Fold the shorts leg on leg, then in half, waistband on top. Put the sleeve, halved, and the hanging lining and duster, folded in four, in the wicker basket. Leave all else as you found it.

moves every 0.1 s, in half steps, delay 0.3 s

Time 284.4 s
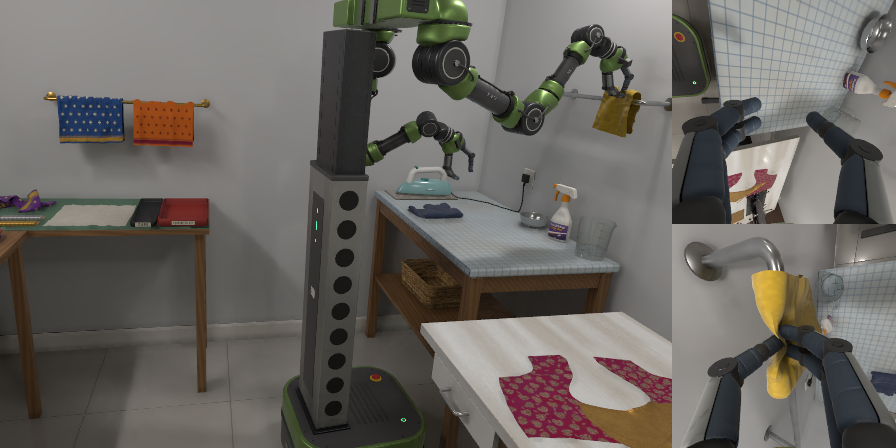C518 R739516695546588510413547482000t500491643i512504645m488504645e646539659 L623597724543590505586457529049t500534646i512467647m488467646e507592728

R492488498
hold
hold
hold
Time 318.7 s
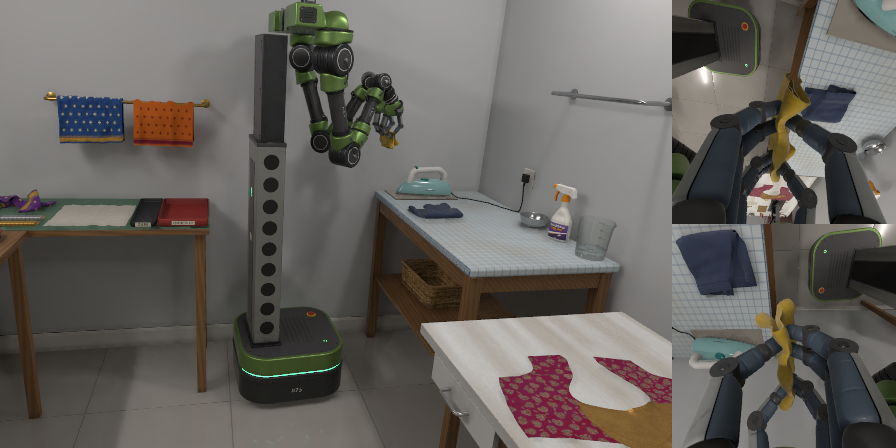C518 R564579818502599512404505472000t500493642i512508645m488508645e513595770 L558579838507599491594496533000t500506643i512492645m488491645e490595849

R497558499e498556497 L497558499e497556502
R497554499e500554500 L498554501e500554500
R499554498e500554500 L498554501e500554500
R499550498e503554501 L498550501e503552501
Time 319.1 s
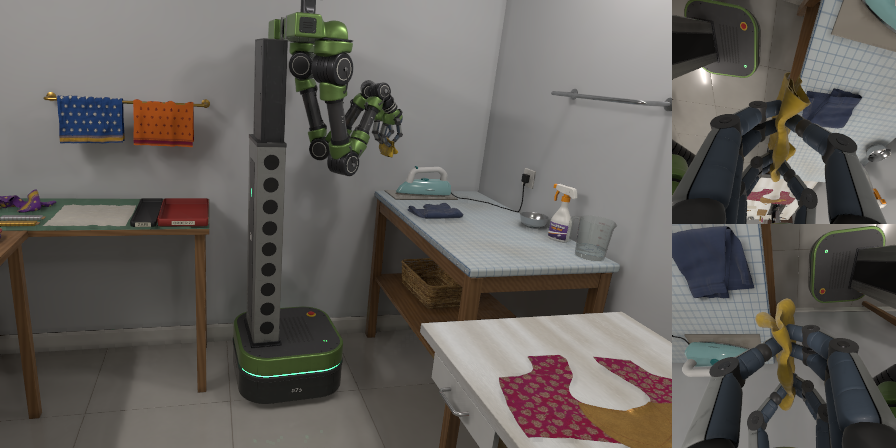C518 R564590818502599512404505472000t500493642i512508645m488508645e512606769 L558590838507599491594496533000t500506643i512492645m488491645e488606850

R499552498e501552502 L497552499e502552499
R497552499e500554500 L497552499e500554500
R497550499e501554502 L497550499e502554499
R497550499e501554502 L497550499e503554501
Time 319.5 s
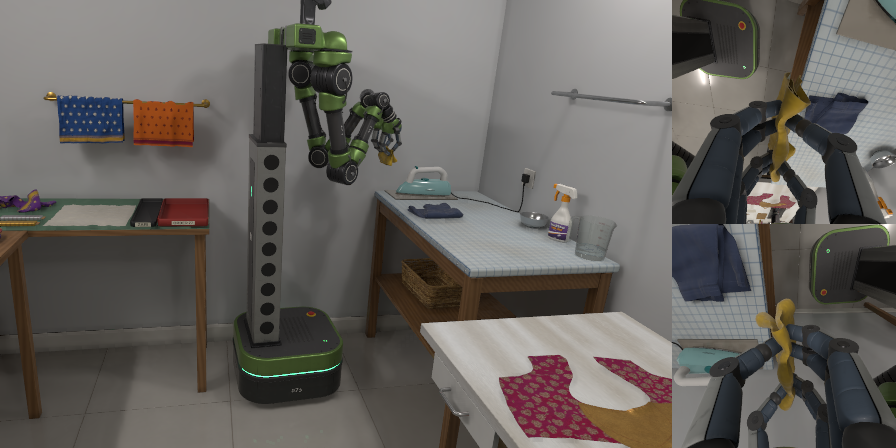C518 R564599818502599512404505472000t500493642i512508645m488508645e512615769 L558599838507599491594496533000t500506643i512492645m488491645e488615850

R497550499e503554501 L498550501e503554501
R499554498e500554500 L498554501e500554500
R499552498e500554500 L498552501e502554499
R499552498e501554502 L497552499e502554499
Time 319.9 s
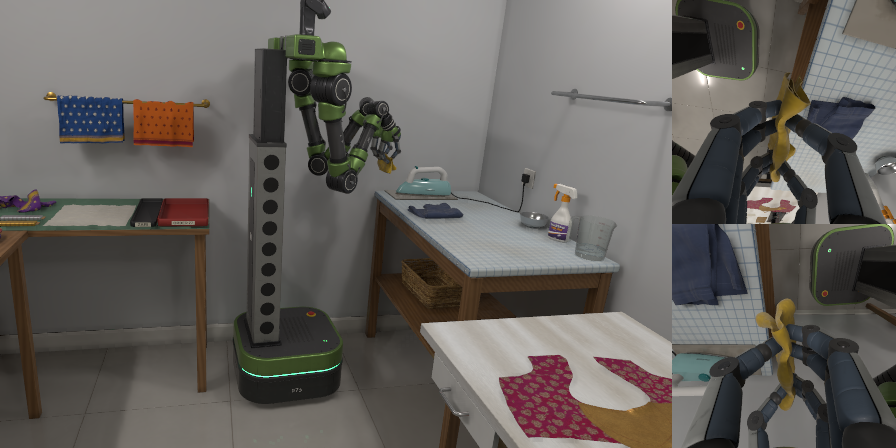C518 R564608818502599512404505472000t500493642i512508645m488508645e512624769 L558608838507599491594496533000t500506643i512492645m488491645e488624850

R497554499e500554500 L497552499e500554500
R497552499e500554500 L497552499e500554500
R497550499e504552502 L497550499e504552500
R499540498e509550508 L497542499e512550498
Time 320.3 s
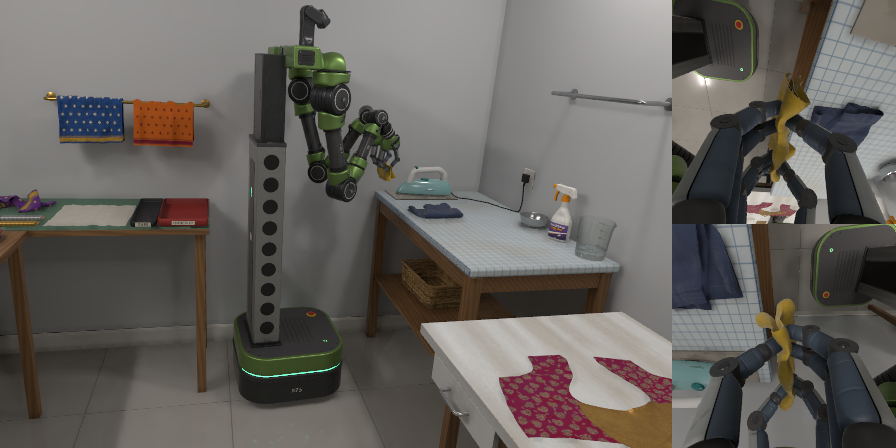C518 R564617818502599512404505472000t500493642i512508645m488508645e512633769 L558617838507599491594496533000t500506643i512492645m488491645e488633850

R499528498e510540510 L498528501e514538497
L498514501
hold
R497502499 L497502499
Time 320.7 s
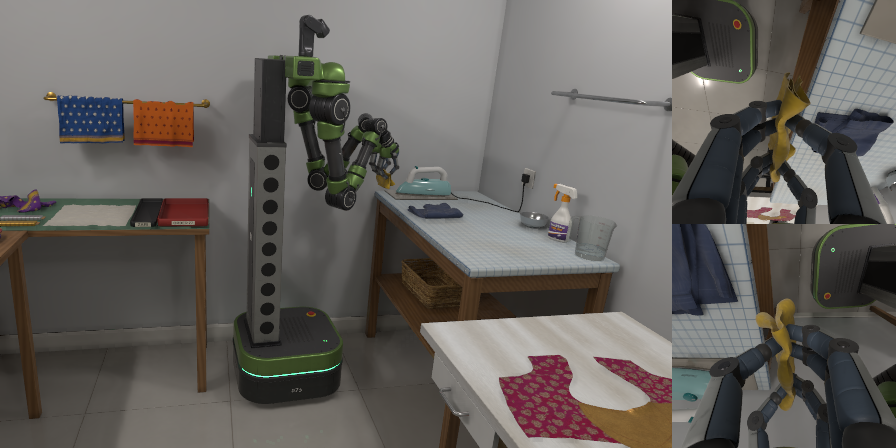C518 R564625818502599512404505472000t500493642i512508645m488508645e512640769 L558625838507599491594496533000t500506643i512492645m488491645e489640850

hold
hold
hold
hold
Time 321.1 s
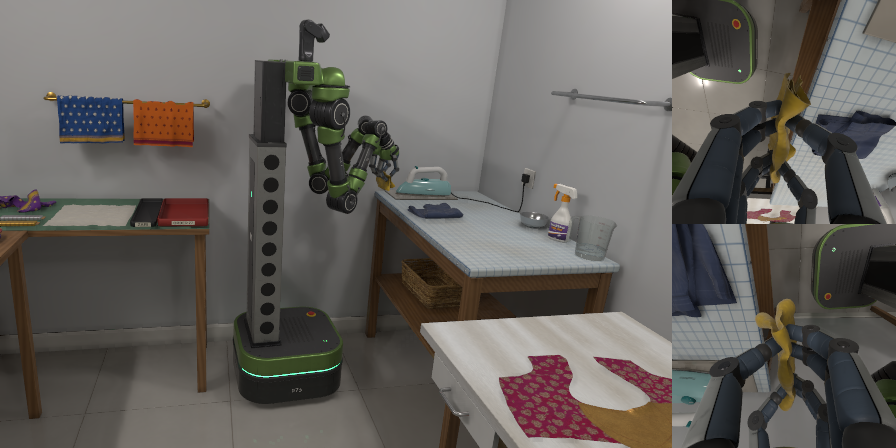C518 R564626818502599512404505472000t500493642i512508645m488508645e513643770 L558626838508599491594496533000t500506643i512492645m488491645e490643849

R497504499 L498504501
R497510499e500510500 L498508501e500510500
R497518499e501518502 L497516499e502518499
R499526498e504528502 L497526499e504528500
R499532498e504536502 L497534499e502536499
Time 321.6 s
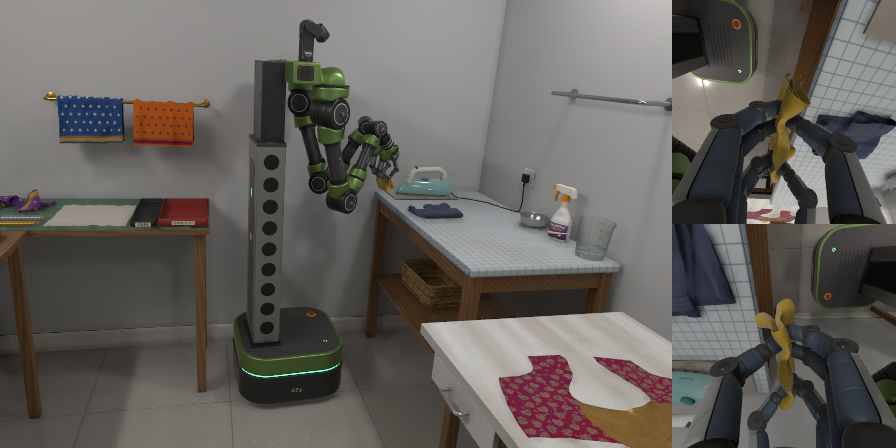C518 R564627818502599512404505472000t500493642i512508645m488508645e513643770 L558627838507599491594496533000t500506643i512492645m488491645e490643849

R499542498e503544501 L498542501e502544499
R497550499e500550500 L498550501e500550500
R497558499e498554497 L498558501e497554502
R497564499e493558492 L497564499e490558503
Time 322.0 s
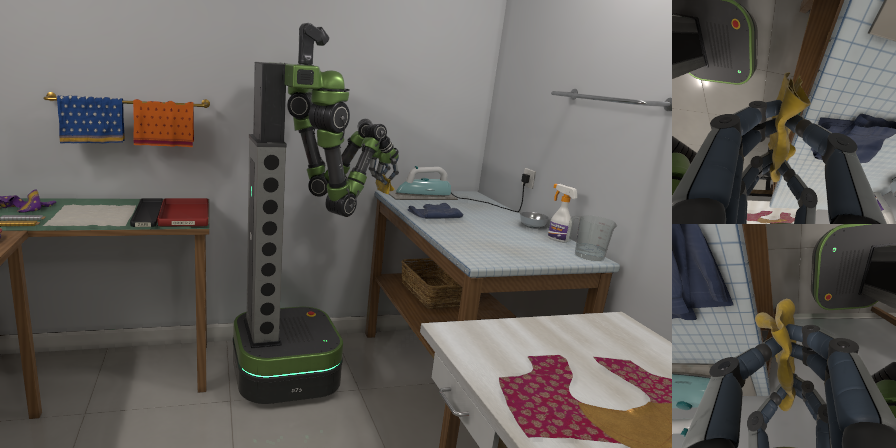C518 R564632818502599512404505472000t500493642i512508645m488508645e513649770 L558632838507599491594496533000t500506643i512492645m488491645e490649849

R499562498e494558494 L497564499e492558502
R499560498e497556495 L497560499e494556501
R499556498e499554498 L500554500e498554501
R499554498e499554498 L500552500e500552500
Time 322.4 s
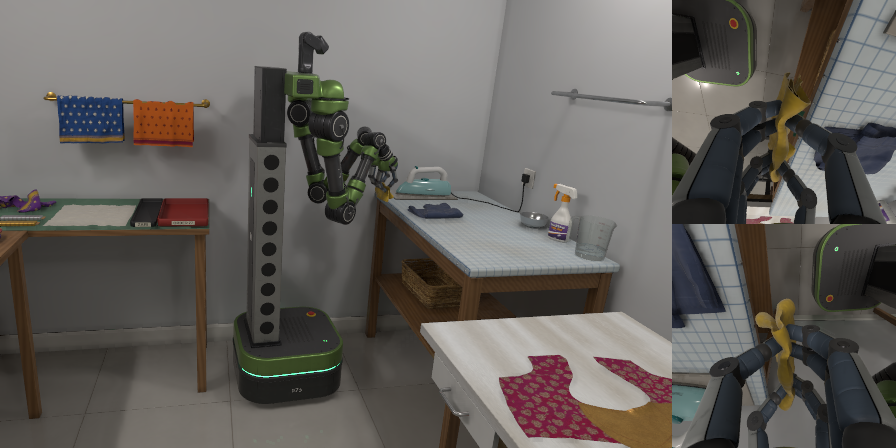C518 R564642818502599512404505472000t500493642i512508645m488508645e512658769 L558642838507599491594496533000t500506643i512492645m488491645e489658850

R497552499e500554500 L498552501e500554500
R497554499e500554500 L497554499e500554500
R497552499e501554502 L497552499e502554499
R499552498e500554500 L497554499e500554500
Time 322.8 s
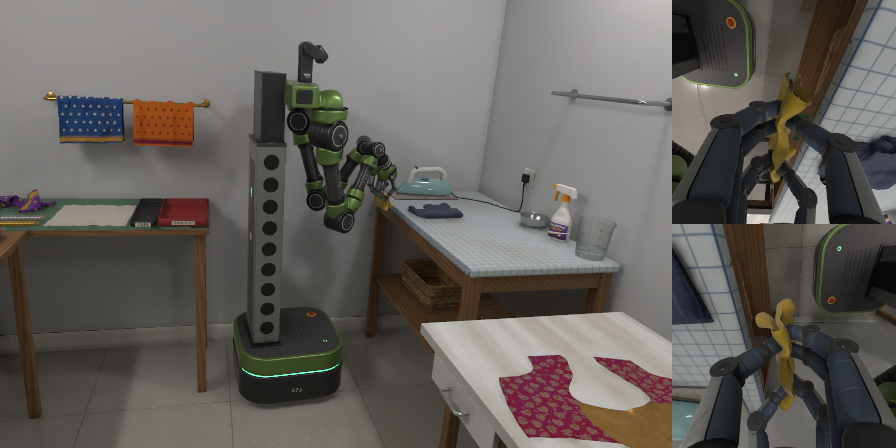C518 R564651818502599512404505472000t500493642i512508645m488508645e512667769 L558651838507599491594496533000t500506643i512492645m488491645e488667850

R500550500e503552501 L498552501e502554499
R500550500e503552501 L498550501e503552501
R499550498e501552502 L498548501e504552500
R497554499e499554498 L498552501e500554500
